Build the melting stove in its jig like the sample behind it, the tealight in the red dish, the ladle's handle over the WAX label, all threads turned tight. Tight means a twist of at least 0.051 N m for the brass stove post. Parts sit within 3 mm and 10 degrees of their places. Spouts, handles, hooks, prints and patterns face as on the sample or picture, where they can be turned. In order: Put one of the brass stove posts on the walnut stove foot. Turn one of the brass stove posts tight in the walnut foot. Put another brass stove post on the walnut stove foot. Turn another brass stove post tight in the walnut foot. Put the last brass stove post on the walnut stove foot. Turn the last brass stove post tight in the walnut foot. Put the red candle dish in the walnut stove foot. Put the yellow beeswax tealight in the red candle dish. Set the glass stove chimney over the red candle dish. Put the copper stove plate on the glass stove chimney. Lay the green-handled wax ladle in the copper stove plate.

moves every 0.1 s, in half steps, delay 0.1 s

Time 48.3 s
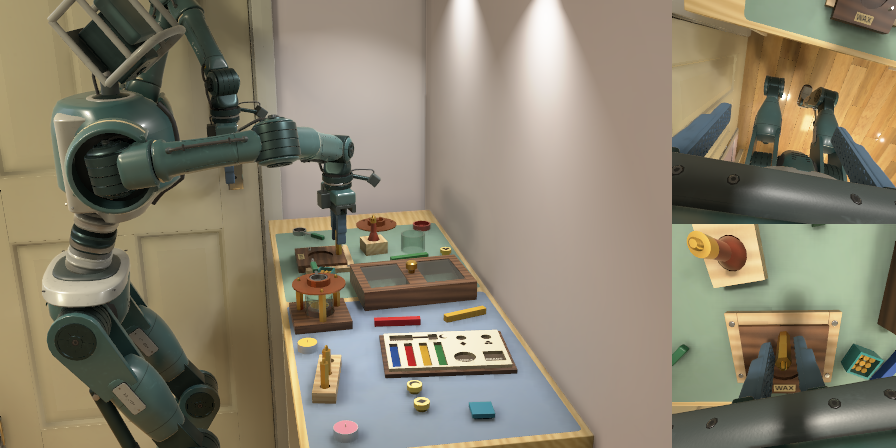C519 R495668709501600500561499420023e466593641 L431634729500600500513500401110e396533777

R500500502500388500500
R500500500500388500500
R500498500502388500500
R502498500502388500500
R500500500500388500500
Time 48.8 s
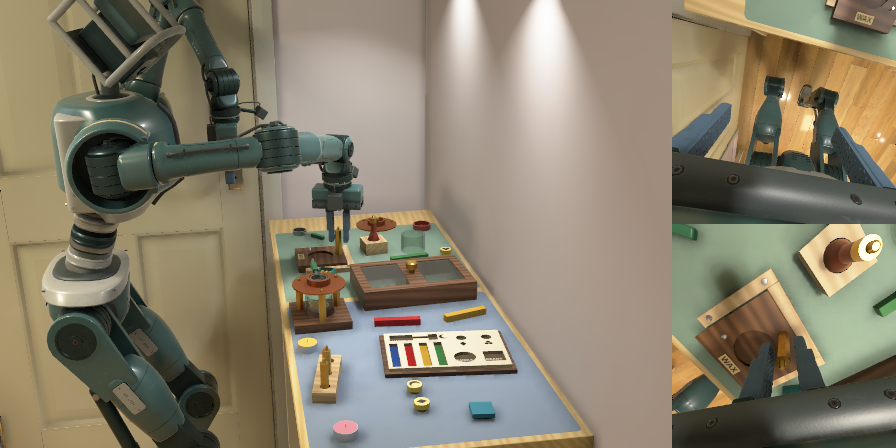C519 R495667709500600500600500502023e467596640 L431634729500600500512500401110e396533777

R500502500500388500500
R500500500500388500500
R502498500500388500500e500502502
R500500500502390500500
R500500500502414500495
